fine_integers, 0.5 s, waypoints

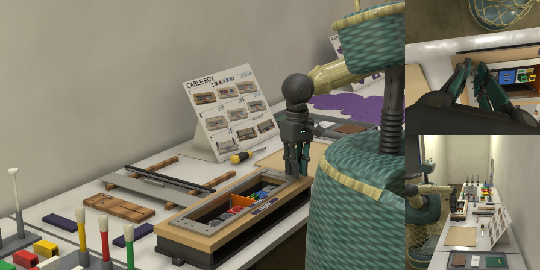R 467 -170 101, -1 0 -100, 13 99 -1, 17. Base. Camera -621 964 698, 77 -57 -30, -60 -80 -2
46716,-16974,10089,-2075,-31255,80,1726,0,0,0

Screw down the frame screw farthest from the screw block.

47042,-17835,10091,13679,-28200,7,1729,49,2,-7
